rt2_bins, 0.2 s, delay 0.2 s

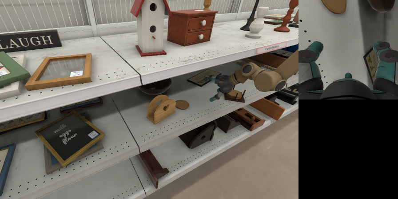R 717 -46 696, 62 27 -74, 68 -64 34, 121, tips 0 -71 120, 62 36 120, -61 35 120. Camera 223 638 1169, 72 -37 -58, -46 -89 0

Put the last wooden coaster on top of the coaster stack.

0 139 162 125 131 122 146 22 128 128 128 128 128 128 128 128 128
